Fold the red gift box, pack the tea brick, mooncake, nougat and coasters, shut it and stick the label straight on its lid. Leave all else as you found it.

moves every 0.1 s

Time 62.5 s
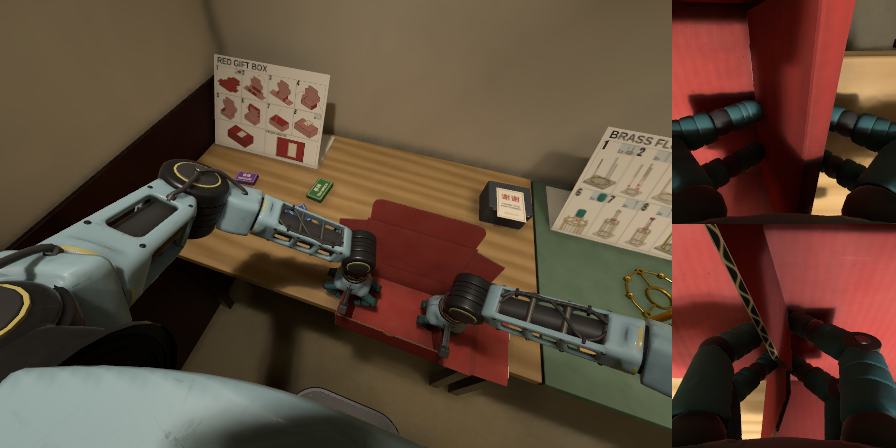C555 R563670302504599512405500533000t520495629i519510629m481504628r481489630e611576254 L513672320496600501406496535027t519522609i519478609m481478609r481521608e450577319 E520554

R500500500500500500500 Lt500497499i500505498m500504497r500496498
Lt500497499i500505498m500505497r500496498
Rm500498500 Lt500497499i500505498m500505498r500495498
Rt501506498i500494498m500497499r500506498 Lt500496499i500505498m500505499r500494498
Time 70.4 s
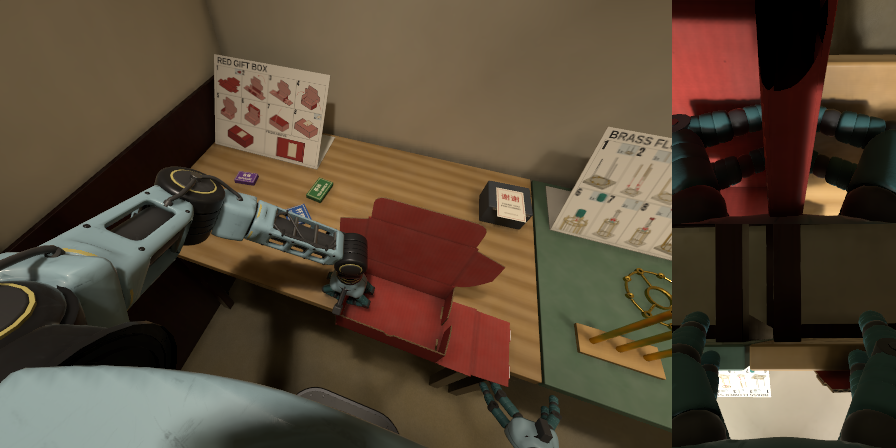C555 R605682265530552580407500536112t519434631i519566631m481566631r481434631e618584214 L511676321500600500406500535004t519510607i519490606m481490606r481510606e447579318 E520554

R500500501
hold
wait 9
R499484501t500512500i500488500m500488500r500512500
R499469502
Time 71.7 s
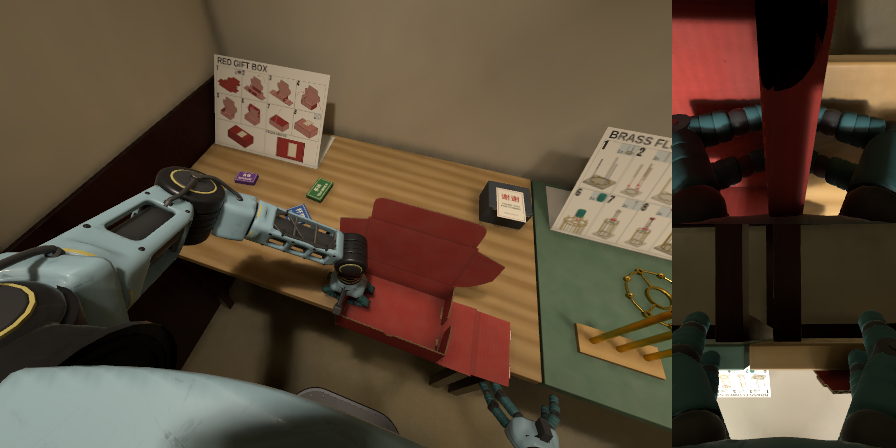C555 R605681265530552580407500536112t519436632i519565631m481565632r481435632e619583214 L511676320500600500406500535004t519510607i519490606m481490606r481510606e447579318 E520554

R495458504499500502500i500489499
R491456507497500504500t500510499i500490499m500490499r500509499
R486457513495499508500t500510499i500489499m500490499r500510499
R482459518492499512500t500511496i500488495m500489498r500511498
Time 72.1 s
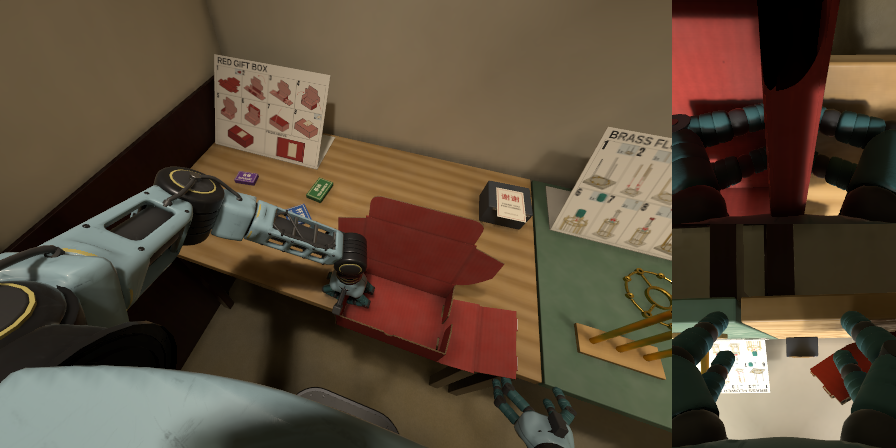C554 R603668267528557577407498536083t519451631i519550631m481551631r481449631e624572208 L511676321501600500406501535004t519510607i519490606m481490606r481510606e447579318 E520554

R477462522490498515500t500512488i500487489m500488491r500511492
R474465524489498516500t500511488i500490489m500485485r500514486
R474472522490498515500t500505492m500495491r500506491
R477479519491497514500t500505493i500494493m500496492r500505492
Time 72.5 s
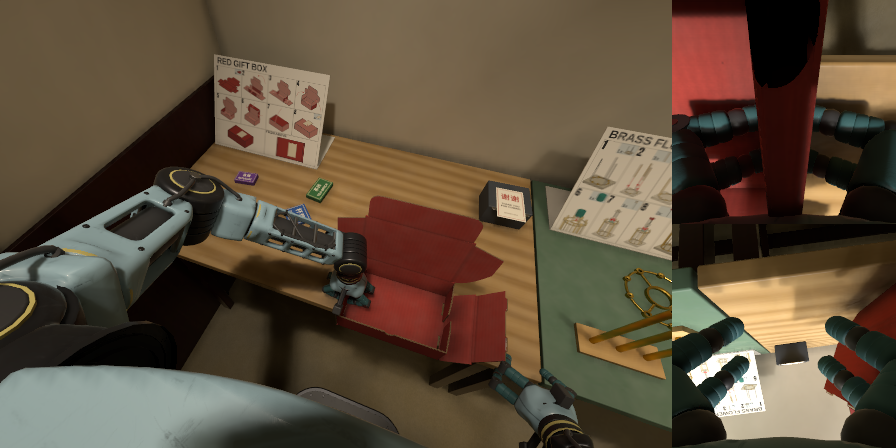C554 R595656274517569570407487535057t519464620i519537621m481535620r481464621e626562203 L511676321501600500406501534004t519510607i519490606m481490606r481510606e447579318 E520554

R480485515492497512500t500501499i500498499m500500499r500501498
R481488514493498512500t500503499i500496499m500496499r500504499
R481490513493498511500t500506498i500492498m500491497r500509497
R481492512493497511500t500509497i500487496m500487496r500513496
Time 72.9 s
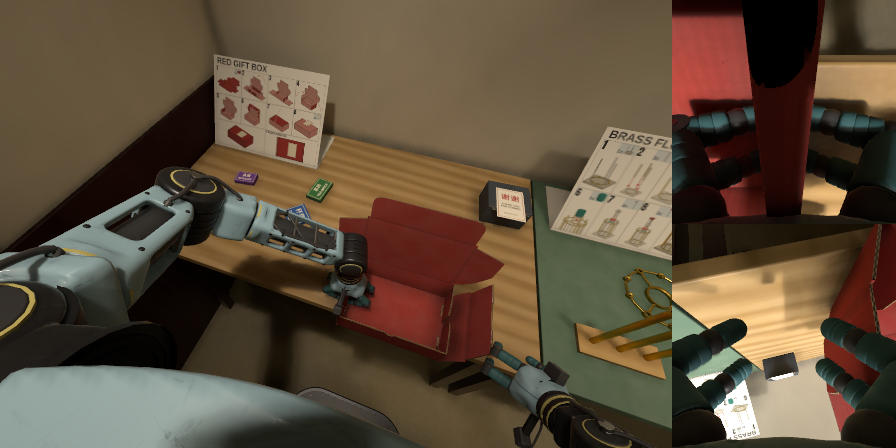C555 R589652278506576565409478535051t519466618i519534619m481534619r481466619e626559203 L511676320500600500406500534004t519510607i519490606m481490606r481510606e447579318 E520554

R481493513494497511500i500489496
R480494513493497512500t500497500i500504499m500504499r500497499
R477496516492496514500m500509500r500493500
R474497518490494517500m500511500e503499523
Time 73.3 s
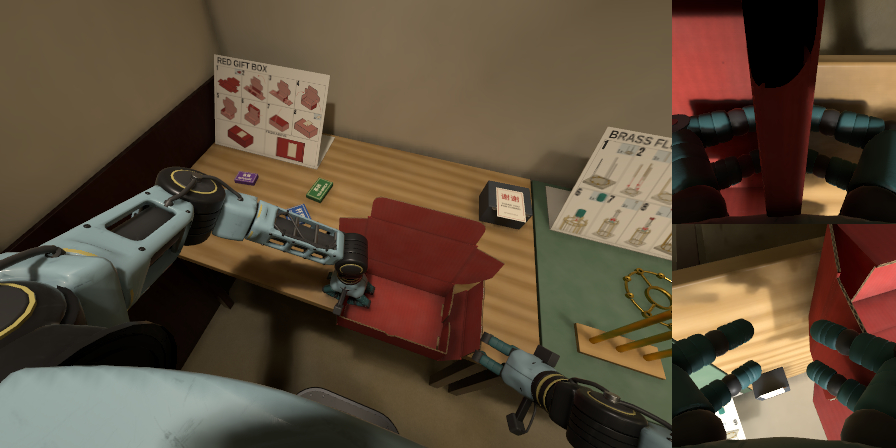C554 R582650283491581557412467533042t519470616i519528615m481528616r481472616e627559206 L511676320500600500406500535004t519510607i519490606m481490606r481510606e447579318 E520554

R477497521489493517500i500505500m500505500
R482498521488493515500i500503500m500501500
R481500522488493513500i500503500
R475504523488493511500i500502500
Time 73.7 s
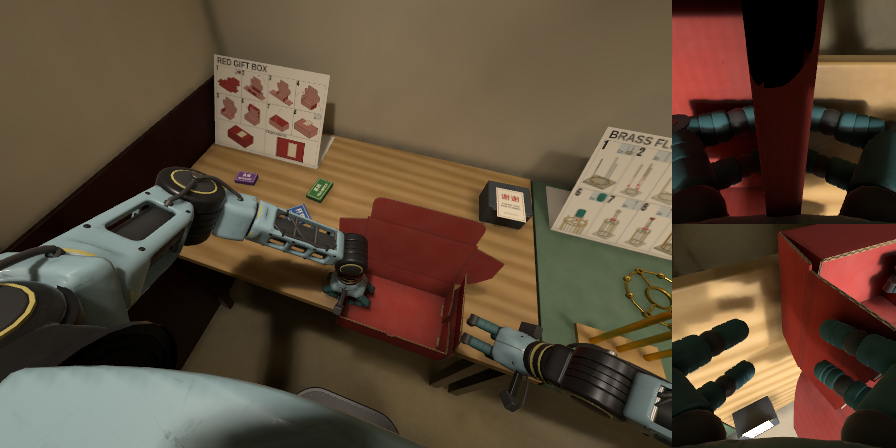C555 R575650289472585545416456531048t519468616i519532616m481532615r481468616e628558216 L511676320500600500406500535004t519510607i519490606m481490606r481510606e447579318 E520554

R472510522487493507500
R472515521486493502500
R477518518485495495500
R483520515485496490500
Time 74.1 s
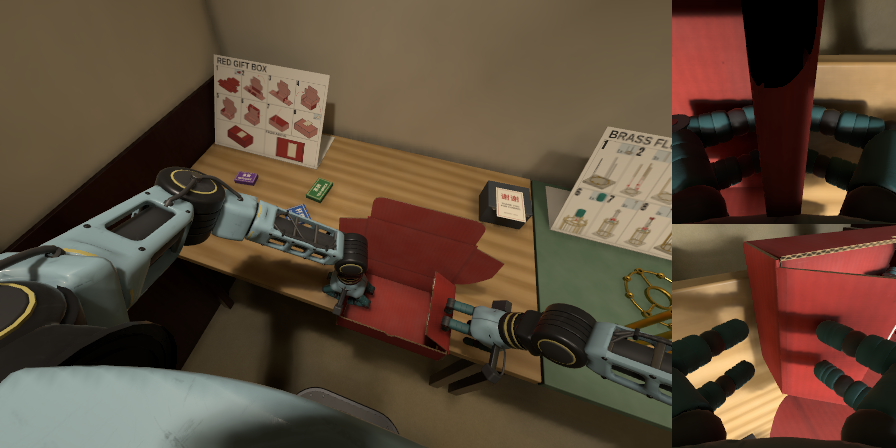C554 R567653295464588531416455531046t519468616i519530614m481532615r481468616e625560234 L511676320500600500406500534004t519510607i519490606m481490606r481510606e447579318 E520554

R488520512484497485500i500505502
R492519510484498482500
R494518509485499480500i500505502
R496516507486500481500i500505502 L498507499500501500500
